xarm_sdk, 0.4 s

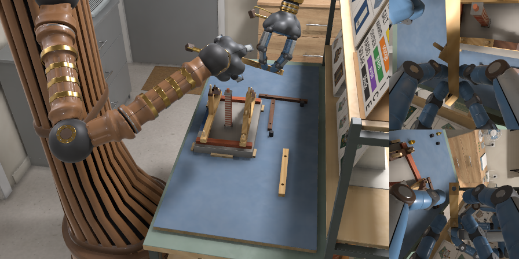R 556 -74 358, 4 89 -46, 86 20 47, 42, tips 0 -31 179, 31 0 179, 0 31 179, -31 0 179. L 671 -20 309, -24 -43 -87, -77 63 -9, 22, tips 0 21 178, 21 -2 178, 2 -21 178, -20 1 178. Base. Camera 759 -1334 1052, -21 76 -61, 97 22 -5
right.set_servo_cartesian([555.9, -74.2, 358.3, 134.4, -49.2, 140.9])
right.set_gripper_position(183)
right.move_thumb(0.0, -30.9, 178.6)
right.move_index(30.9, 0.4, 179.1)
right.move_middle(0.0, 30.9, 178.8)
right.move_ring(-31.0, 0.1, 178.9)
left.set_servo_cartesian([671.1, -19.8, 308.7, -174.1, -28.9, -132.0])
left.set_gripper_position(95)
left.move_thumb(0.0, 20.7, 178.2)
left.move_index(21.2, -1.6, 178.2)
left.move_middle(2.0, -20.7, 177.9)
left.move_ring(-19.9, 1.2, 178.0)
base.move(0.0, 0.0, 0.0)

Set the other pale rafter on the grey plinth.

right.set_servo_cartesian([555.8, -71.2, 357.6, 134.4, -49.2, 140.9])
right.move_index(31.0, 0.4, 179.1)
right.move_middle(0.0, 31.0, 178.8)
right.move_ring(-31.0, 0.1, 178.8)
left.set_servo_cartesian([670.5, -18.6, 308.9, -174.1, -29.0, -132.0])
left.set_gripper_position(29)
left.move_thumb(0.0, 15.5, 175.7)
left.move_index(13.2, 4.5, 174.2)
left.move_middle(-3.3, -14.7, 174.9)
left.move_ring(-13.9, -3.9, 175.0)
